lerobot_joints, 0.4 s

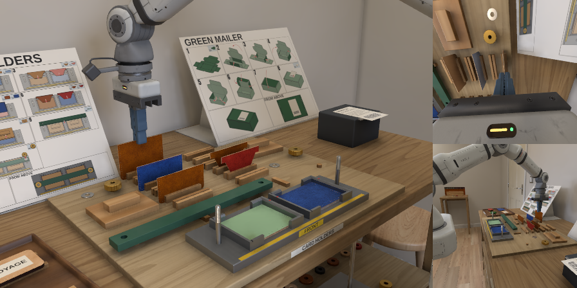R joints -7 55 64 0 60 -71, 747 82 916, 0 0 -100, 98 -21 0, 0. Torso joints 524. Base. Camera 101 644 1191, 59 -74 -33, -79 -62 -2
{"j1.pos": -6.8, "j2.pos": 55.4, "j3.pos": 64.3, "j4.pos": 0.2, "j5.pos": 60.2, "j6.pos": -71.1, "grip.pos": 0, "t1.pos": 524.4, "forward.pos": 0.0, "left.pos": 0.0, "turn_left.pos": 0.0}

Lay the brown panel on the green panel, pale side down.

{"j1.pos": -6.9, "j2.pos": 51.6, "j3.pos": 64.4, "j4.pos": 0.2, "j5.pos": 63.8, "j6.pos": -71.0, "grip.pos": 0, "t1.pos": 524.5, "forward.pos": 0.1, "left.pos": 0.0, "turn_left.pos": 0.0}
